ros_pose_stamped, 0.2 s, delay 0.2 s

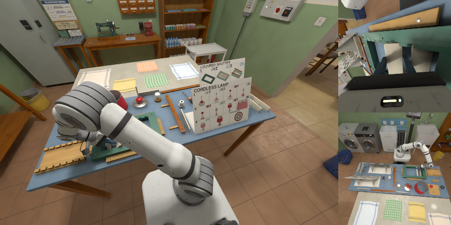R 397 314 53, -1 -70 -71, 2 71 -70, 45. Base. Camera -2 126 656, 63 -21 -75, -32 -95 0
pose: {position: {x: 0.3972, y: 0.3137, z: 0.0526}, orientation: {x: -0.010, y: -0.925, z: 0.380, w: 0.003}}
gripper: {position: 0.0449}
base: {forward: 0.0000, left: 0.0000, turn_left: 0.000}

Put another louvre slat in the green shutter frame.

pose: {position: {x: 0.3974, y: 0.3139, z: 0.0557}, orientation: {x: -0.010, y: -0.925, z: 0.380, w: 0.003}}
gripper: {position: 0.0604}
